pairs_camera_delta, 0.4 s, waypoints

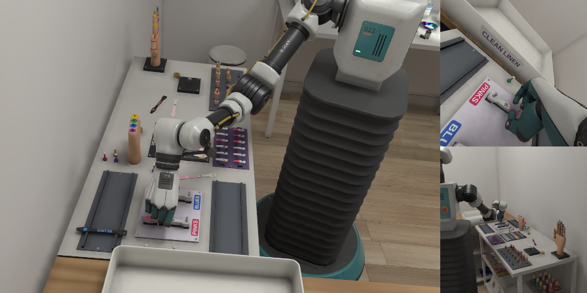R -137 185 1065, -17 77 62, 1 63 -78, 4, tips 18 33 107, 18 61 108, 6 44 71, -10 40 65, -21 39 59. Base. Camera 854, 11 -77 -63

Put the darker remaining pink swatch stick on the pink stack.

position x=+24 y=-56 z=+36 rotation rx=-0.1 ry=+0.2 rz=+0.2 grip=+1 thumb thumb_x=+0 thumb_y=+0 thumb_z=+0 index index_x=+0 index_y=+0 index_z=+0 middle middle_x=+0 middle_y=+0 middle_z=+3 ring ring_x=+0 ring_y=+0 ring_z=+0 little little_x=+1 little_y=+0 little_z=+1 | base forward=+0 left=+0 turn_left=+0.0
